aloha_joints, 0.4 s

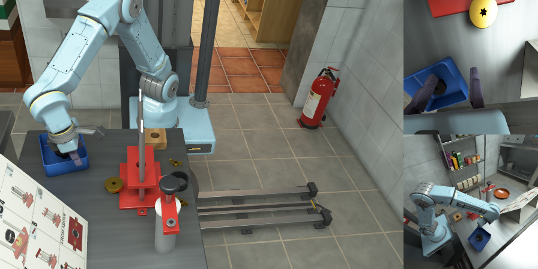R joints 39 25 4 99 -10 76 24, 462 -243 92, 2 25 -97, 100 5 3, 62. Torso joints 360. Camera 1186 -103 804, -74 19 -65, 16 98 11
[0.682, 0.428, 0.070, 1.728, -0.168, 1.333, 0.418, 0.86, 0.360]

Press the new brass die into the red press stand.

[0.805, 0.650, 0.218, 1.511, -0.081, 1.791, 0.223, 0.86, 0.360]
